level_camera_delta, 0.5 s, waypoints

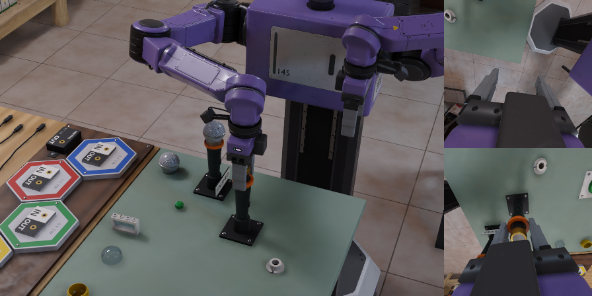R 50 958 1215, 0 100 0, -32 0 -95, 45. L 297 886 1330, 0 100 0, 35 0 94, 80. Camera 1118, 0 59 81, 100 0 0

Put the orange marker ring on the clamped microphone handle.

R500512500500500500497 L500500500500499499500
